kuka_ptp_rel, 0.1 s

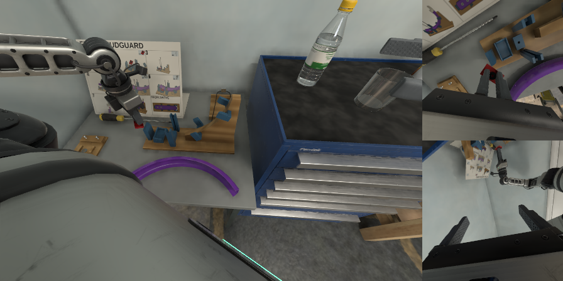R joints 42 32 -14 109 -63 73 -39, 406 -70 1163, -5 100 -7, -100 -5 -2, 110. L joints 56 103 -70 123 -95 73 11, 288 444 897, 4 5 -100, -21 -98 -6, 15. Torso joints 397. Base. Head 31 53. Camera 103 39 1262, 52 32 -80, 52 -85 0

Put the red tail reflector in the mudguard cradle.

L: PTP_REL {A1 -0.15, A2 -1.80, A3 0.75, A4 -0.35, A5 -0.45, A6 0.29, A7 -5.14}
L: GRIP(0.0)
